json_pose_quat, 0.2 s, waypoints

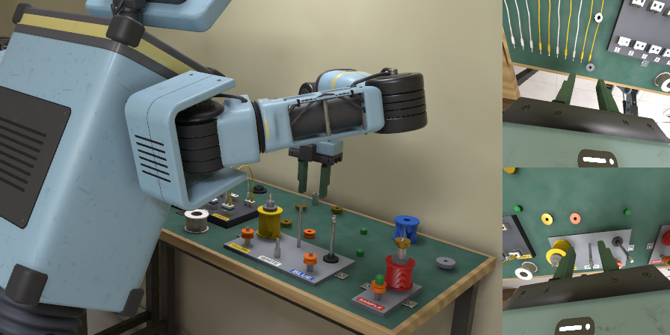R 484 -168 134, 0 0 -100, 13 -99 0, 42. L 360 365 160, -1 0 -100, 0 -100 0, 39. Base. Camera -593 -968 605, 70 64 -30, 68 -73 3
{"right": {"position": [0.484, -0.168, 0.134], "rotation": [0.000, 0.998, 0.067, -0.002], "gripper": 0.042}, "left": {"position": [0.360, 0.365, 0.160], "rotation": [0.002, -1.000, 0.000, 0.003], "gripper": 0.039}, "base": [0.000, 0.000, 0.000]}

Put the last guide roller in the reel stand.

{"right": {"position": [0.510, -0.148, 0.095], "rotation": [-0.003, 0.999, 0.037, 0.001]}, "left": {"position": [0.360, 0.365, 0.161], "rotation": [0.002, -1.000, 0.000, 0.002]}}
